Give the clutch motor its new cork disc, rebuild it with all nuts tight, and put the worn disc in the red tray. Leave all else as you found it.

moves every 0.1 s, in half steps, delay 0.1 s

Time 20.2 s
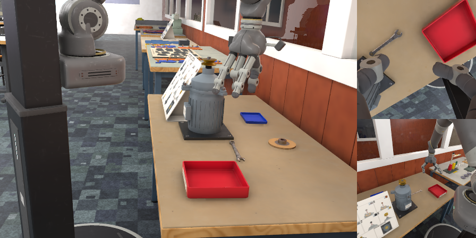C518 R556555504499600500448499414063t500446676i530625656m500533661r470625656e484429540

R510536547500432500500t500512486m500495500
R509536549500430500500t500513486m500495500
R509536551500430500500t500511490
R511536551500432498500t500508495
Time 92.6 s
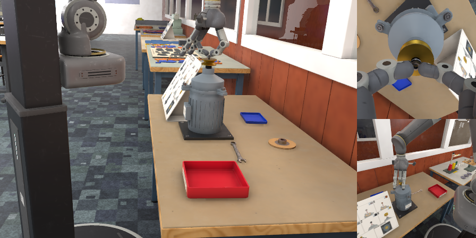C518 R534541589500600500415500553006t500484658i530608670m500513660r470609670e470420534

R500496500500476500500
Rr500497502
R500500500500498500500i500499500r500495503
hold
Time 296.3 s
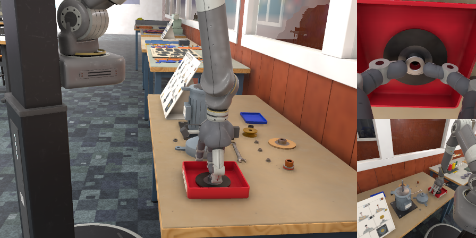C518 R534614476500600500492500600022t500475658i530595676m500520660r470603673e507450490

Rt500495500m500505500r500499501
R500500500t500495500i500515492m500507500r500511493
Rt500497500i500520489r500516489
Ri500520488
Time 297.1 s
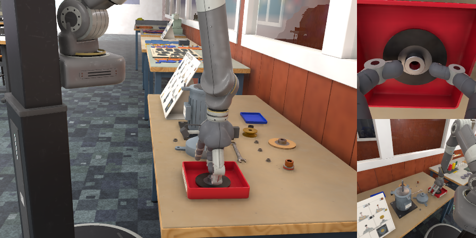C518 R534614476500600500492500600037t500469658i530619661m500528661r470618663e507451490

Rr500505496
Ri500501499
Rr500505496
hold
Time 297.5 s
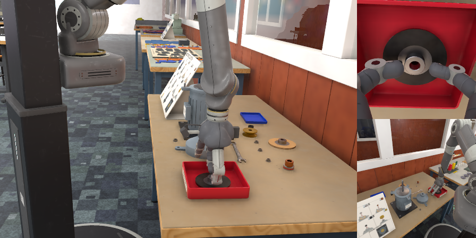C518 R534614476500600500492500600036t500470658i530625657m500529661r470621660e507451490

Rr500502498
R498500498
hold
hold
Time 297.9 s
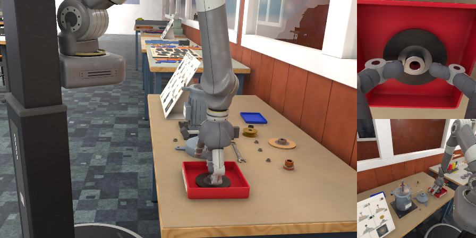C518 R533614476500600500492500600036t500470658i530624657m500529661r470625657e507451490

hold
R500476500e492482517
R500454500t500497500m500503500e479464526
R502446504e472460523
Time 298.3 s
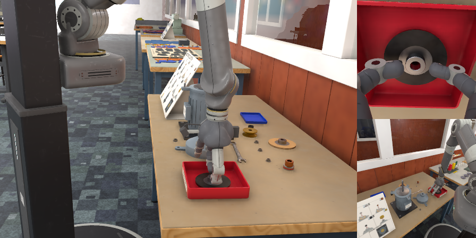C518 R533614476500600500492500600036t500470658i530624657m500529661r470624657e506449492

R505450507
R518462518
R531476535
R545486553
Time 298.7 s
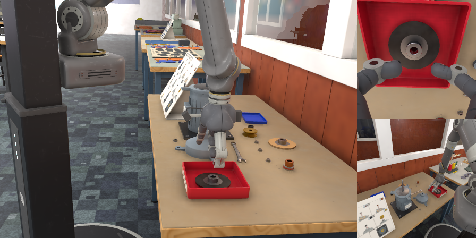C518 R535601478501600500492500600041t500467658i530624657m500531661r470625657e501441497

R558492564
R566500571
R567504575
R567506577
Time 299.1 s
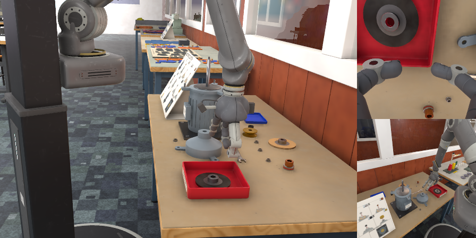C518 R547600491500600500492500600041t500467658i530624657m500531661r470625657e504443508

R567508575
R567508575e523532558
R567506575
R567506577
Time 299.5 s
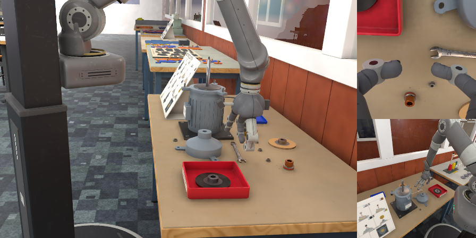C518 R562601508500600500492500600041t500467658i530624657m500531661r470625657e510449521

R567508575
R567508575
R567506575
R567506575
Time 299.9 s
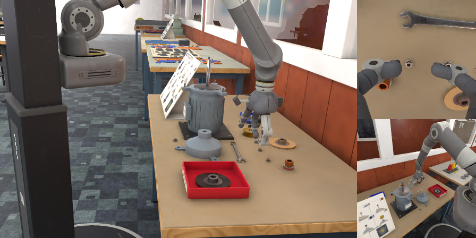C518 R577603525500600500492500600041t500467658i530624657m500531661r470625657e514458532

R569508575
R569508575
R567506573e518564538
R563506572
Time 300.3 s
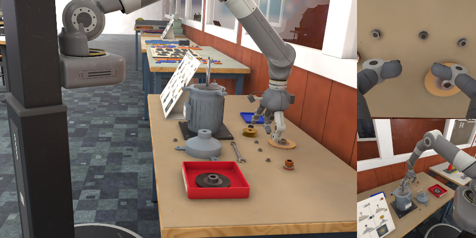C518 R593604542500600500492500600041t500467658i530624657m500531661r470625657e519470540

R562508570
R553506555
R540504542
R522500524
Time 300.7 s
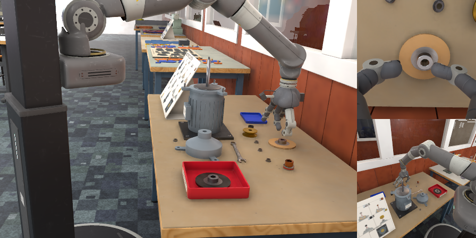C518 R605606556499600499492500600041t500467658i530624657m500531661r470625657e522486546

R507500507
hold
hold
hold
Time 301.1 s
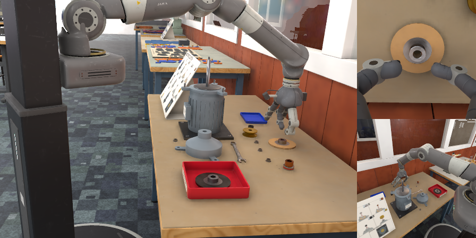C518 R609606560500600500492500600041t500467658i530624657m500531661r470625657e523490547

hold
hold
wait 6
R498518502
R496538504
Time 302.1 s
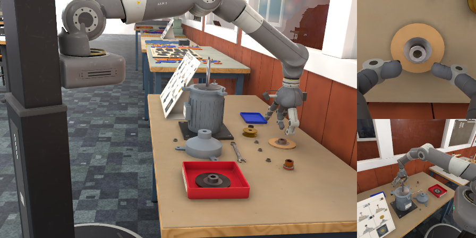C518 R609606560500600500492500600041t500467658i530624657m500531661r470625657e523490547

R496542504
R498532502
R500522500
R500518500
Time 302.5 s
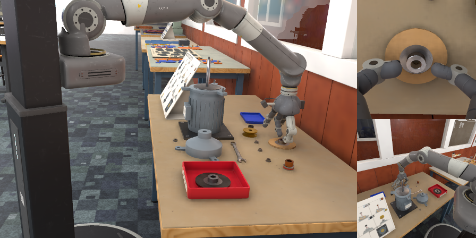C518 R608615560500600500492500600041t500467658i530624657m500531661r470625657e524495547

hold
R500502500
hold
Rt500506500m500495500
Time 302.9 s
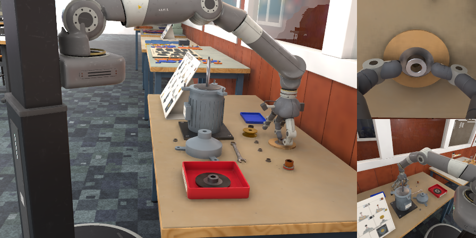C518 R608616560500600500492500600041t500467658i530624657m500531661r470625657e524497547

Rt500514500m500487500
hold
Rt500500499m500498498
Rt500501497i500496504m500494495r500496503
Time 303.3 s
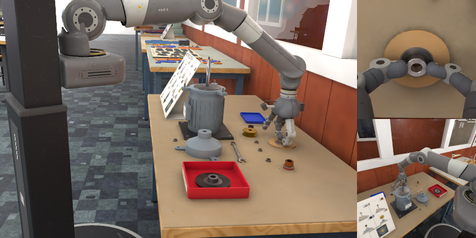C518 R608616560500600500492500600025t500476659i530624657m500524662r470625657e524497547

Rt500506495i500493506m500486491r500493506
Rt500510494i500493506m500483491r500493506
R500498500t500508496i500492506m500487495r500492506
R500496500t500511495i500492506m500484494r500492506
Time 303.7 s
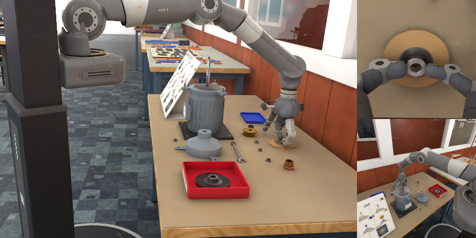C518 R608616560500600500492500600024t500475657i530619662m500522658r470619662e524497547

Ri500492506r500492506
R500496500t500512494i500492505m500483492r500492505
Rt500513494i500492505m500482492r500492505
Ri500492505m500482491r500492505
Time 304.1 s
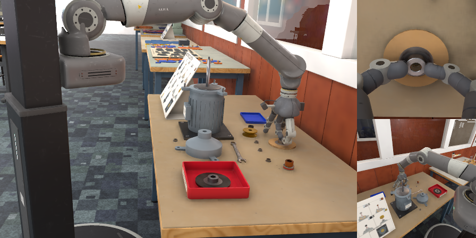C518 R608616560500600500492500600022t500476658i530610668m500521660r470610668e524496547

Ri500492505r500492505
hold
R500498500
R500492500
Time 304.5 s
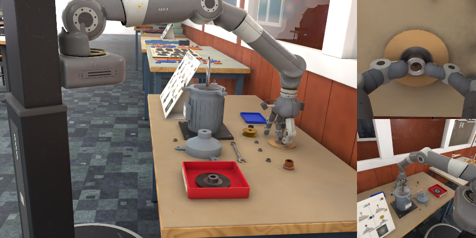C518 R608616560500600500492500600022t500476658i530600674m500521660r470600674e524496547

R500484500
R500472500
R498458500
R500436500500498502500
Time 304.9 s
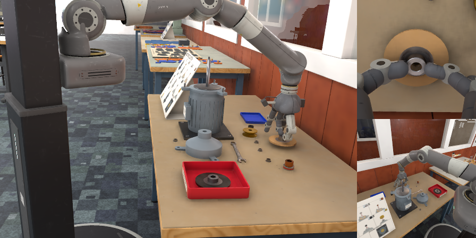C518 R608611560500600500492500600022t500476658i530600675m500521660r470599675e524493547

R500420500
R500406500500498500500
R500398502500496500500
R498396502e480444504
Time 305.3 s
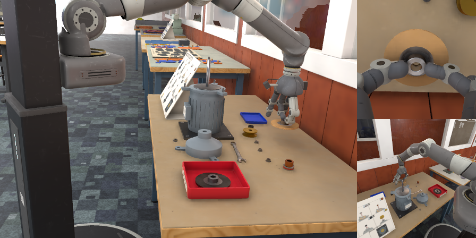C518 R608593560500600500490500599022t500476658i530600675m500521660r470599675e521482546

R492398501500496502500
R483400506
R471402511500496500500
R456410518498496500500
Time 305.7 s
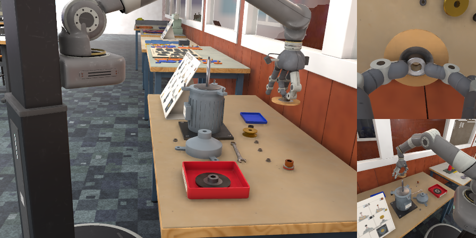C518 R605570561500600501487500599022t500476658i530600675m500521660r470599675e515467546

R446416523498496502500
R433428526500496502500
R425438527500496502500
R417446532500496502500
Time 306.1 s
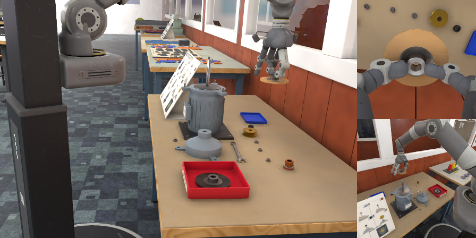C518 R595555566501600500484500599022t500476658i530600675m500521660r470599675e503450548

R414452534500496502500e431440511
R414456534498496502500e431446508
R414456534498496502500e432448500
R412454534500496502500
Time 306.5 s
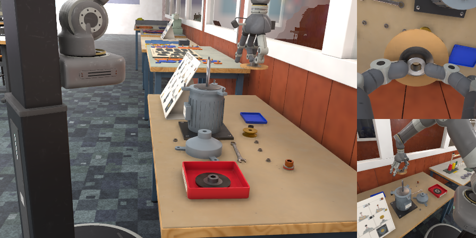C518 R573542574501600500480500598022t500476658i530600675m500521660r470599675e488436549

R412454534500496502500
R412456534500496502500
R414458534500496502500
R416466534500496502500
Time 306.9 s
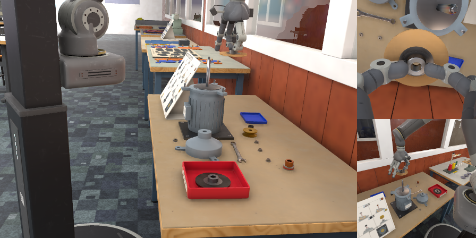C518 R556534580501600500478500597022t500476658i530600675m500521660r470599675e472425546

R421478533
R435494528498498502500
R452510520
R471528511500498502500
